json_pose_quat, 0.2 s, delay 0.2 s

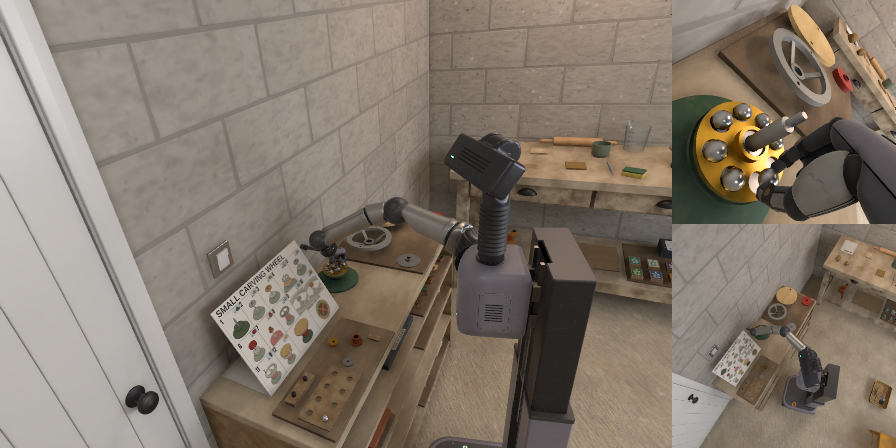R 554 -373 85, 0 0 -100, -42 -91 0, 6, tips 13 26 105, 13 52 106, 6 37 55, -9 35 50. Base. Camera 179 902 976, 24 -85 -47, -97 -22 -11
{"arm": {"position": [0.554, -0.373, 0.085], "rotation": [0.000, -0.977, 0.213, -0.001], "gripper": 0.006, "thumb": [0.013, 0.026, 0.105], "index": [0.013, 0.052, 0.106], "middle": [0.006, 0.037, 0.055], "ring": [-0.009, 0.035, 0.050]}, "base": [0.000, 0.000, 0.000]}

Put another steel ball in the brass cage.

{"arm": {"position": [0.555, -0.373, 0.074], "rotation": [0.000, -0.977, 0.212, -0.001], "gripper": 0.000, "thumb": [0.013, 0.033, 0.103], "index": [0.015, 0.044, 0.104]}}
